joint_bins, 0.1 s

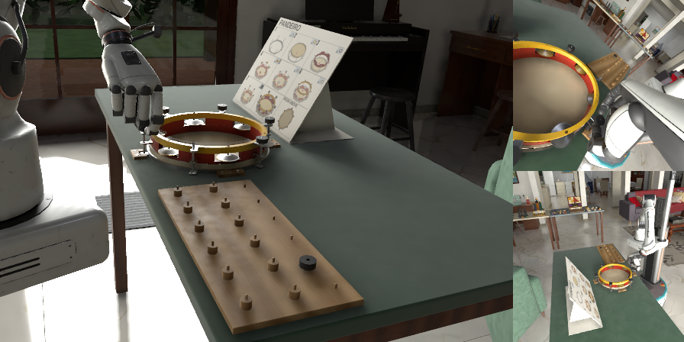R joints -48 39 91 -51 98 122, 464 313 54, -1 1 -100, -9 -100 -1, 15, tips 24 41 154, 25 91 156, 9 64 93, -14 61 82, -32 60 75. Torso joints 489. Base. Camera -70 -664 426, 62 69 -38, 76 -65 6

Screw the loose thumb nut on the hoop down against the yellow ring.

124 117 147 119 102 118 29 128 128 128 128 128 128 128 128 130 128 128 130 129 128 129 128 128 128 128
